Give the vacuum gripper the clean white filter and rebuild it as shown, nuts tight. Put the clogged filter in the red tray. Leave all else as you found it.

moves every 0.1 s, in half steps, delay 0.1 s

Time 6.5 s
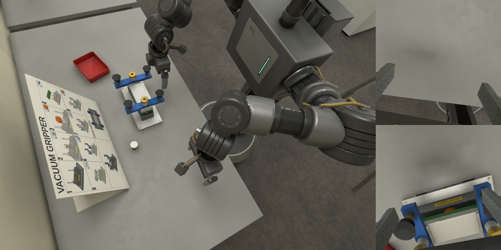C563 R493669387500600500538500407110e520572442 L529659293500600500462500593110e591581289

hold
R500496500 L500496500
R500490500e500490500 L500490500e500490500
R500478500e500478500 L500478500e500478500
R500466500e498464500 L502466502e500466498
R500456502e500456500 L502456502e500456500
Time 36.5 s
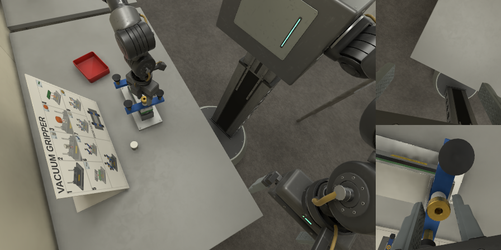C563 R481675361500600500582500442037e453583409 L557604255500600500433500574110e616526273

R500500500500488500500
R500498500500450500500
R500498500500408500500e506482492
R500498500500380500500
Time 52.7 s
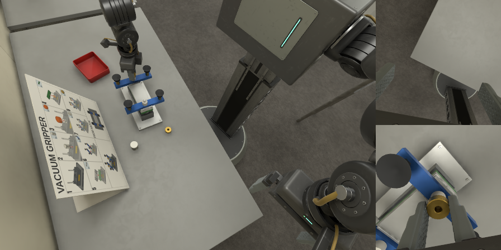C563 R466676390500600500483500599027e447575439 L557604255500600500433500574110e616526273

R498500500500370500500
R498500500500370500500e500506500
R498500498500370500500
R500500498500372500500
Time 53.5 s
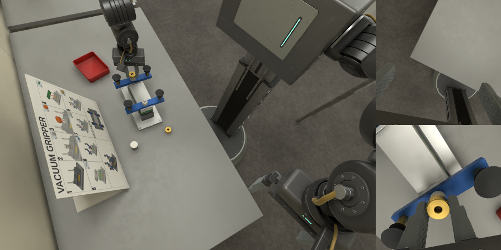C563 R466676390500600500402500480027e447574438 L557604255500600500433500574110e616526273

R500500498500372500500
R500500498500372500500
R502500498500370500500
R502500498500370500500
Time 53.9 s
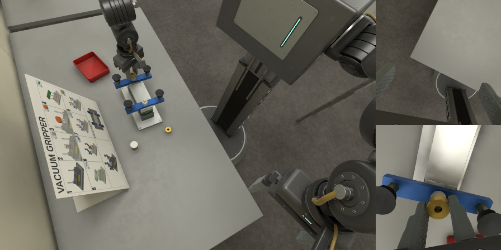C563 R466675390500600500460500408027e447574438 L557604255500600500433500574110e616526273

R502500498500380500500e502488494
R502500500500418500500
hold
hold
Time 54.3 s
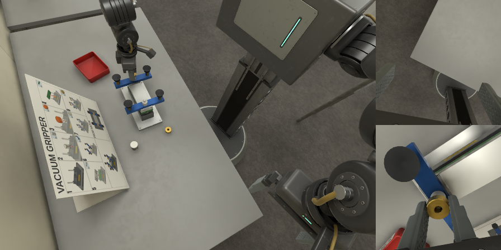C563 R466675390500600500516500401027e447573437 L557604255500600500433500574110e616526273

hold
R502500500500502500510
R502500500500512500500
R502500500500550500500
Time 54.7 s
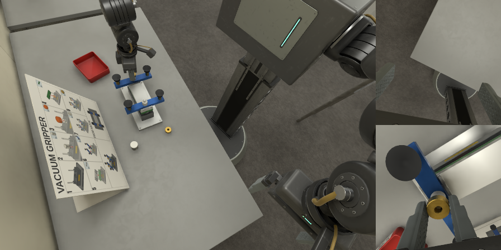C563 R466675390500600500515500401035e447573437 L557604255500600500433500574110e616526273

R500500500500594500500
R500500500500622500500
R500500502500632500500e498508506
R500500500500632500500
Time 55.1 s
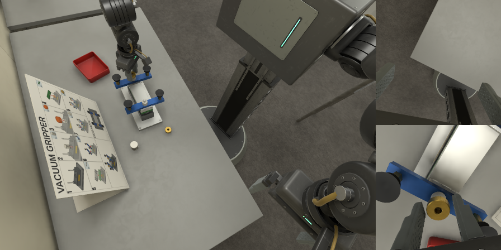C563 R466676390500600500446500416037e447575438 L557604255500600500433500574110e616526273

R500500500500632500500
R500500500500634500500e498506506
R500500500500634500500
R500500500500634500500
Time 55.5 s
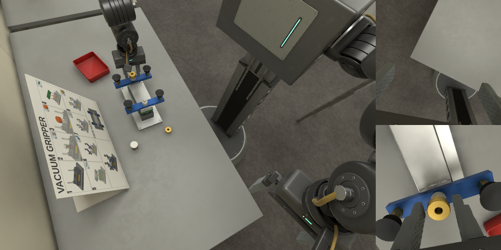C563 R466675390500600500403500477037e447576439 L557604255500600500433500574110e616526273

R500500500500632500500
R500500500500634502500e498506504
R500500500500632500500
R500500500500634500500
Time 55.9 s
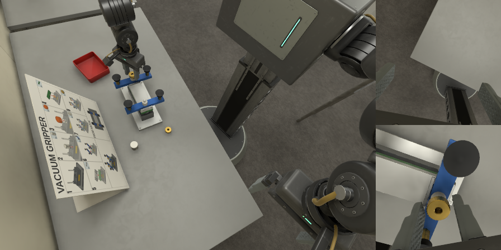C563 R466676390500600500428500569037e447578440 L557604255500600500433500574110e616526273

R500500500500632500500e500506502
R500500502500634500500
R500500500500632500500
R500500500500634500500
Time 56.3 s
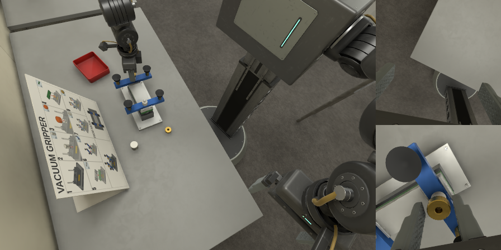C563 R466676390500600500497500600037e447579441 L557604255500600500433500574110e616526273

R500500500502632500500e500506498
R500500500502632500500
R500498500500632500500
R502500500500634500500
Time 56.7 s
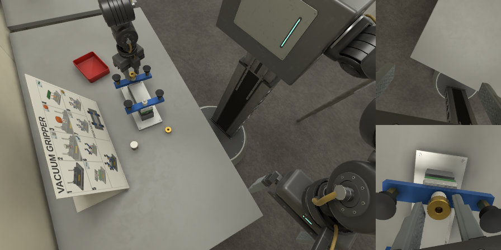C563 R466676390500600500575500566037e446581441 L557604255500600500433500574110e616526273

R500500500500632500500e500506502 Le502500500
R500500500500634500500
R500498500500634500500e500484494 Le502500500
R502500500500634500500
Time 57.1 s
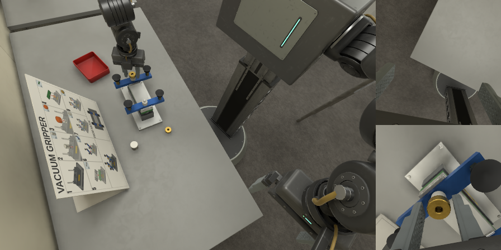C563 R466675390500600500599500484037e446583442 L557604255500600500433500574110e616526273

R500500500500624500500e502492496
R500500500500584500500
R500500500500538500500
hold
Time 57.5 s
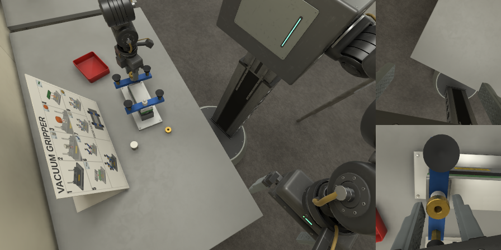C563 R466675390500600500565500424037e446581441 L557604255500600500433500574110e616526273

hold
hold
R500498500500496500481
R500498502500488500500
R500500502500450500500
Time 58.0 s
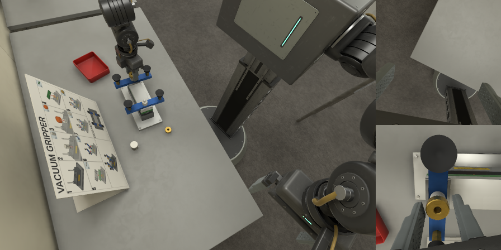C563 R466675390500600500567500426028e446581441 L557604255500600500433500574110e616526273

R500500500500408500500
R500500500500378500500e500490498
R500500500500368500500
R500500500500366500500
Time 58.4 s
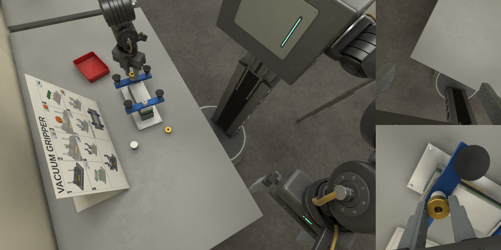C563 R466675390500600500599500487027e447580441 L557604255500600500433500574110e616526273

R500500500500368500500e500488498
R500500500500368500500
R500500500500366500500
R500500500500368500500
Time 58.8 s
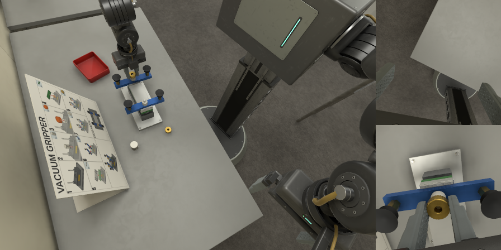C563 R466675390500600500573500568027e447578440 L557604255500600500433500574110e616526273

R500500500500366500500e502490494
R500500500500368500500
R500500500500368500500
R500500500500366500500e502490494
